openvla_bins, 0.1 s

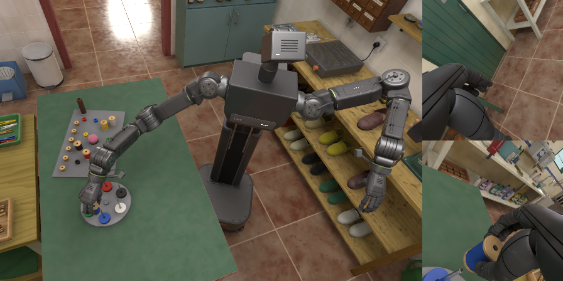R -436 251 1009, -19 72 67, -31 61 -73, 27, tips 13 18 104, 20 57 105, 6 58 105, -9 35 47, -18 35 42. L 533 202 968, -12 59 79, 18 -78 61, 81, tips 13 10 103, 18 -89 104, 3 -90 105, -11 -90 102, -24 -88 86. Base. Camera 1156, 12 -60 -79

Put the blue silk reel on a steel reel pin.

130 127 130 130 129 127 37 128 128 128 128 128 128 128 128 128 128 128 128 128 128 128 128 128 128 128 128 128 255 128 128 128 128 128 128 128 128 128 128 128 128 128 128 128 128 128 128
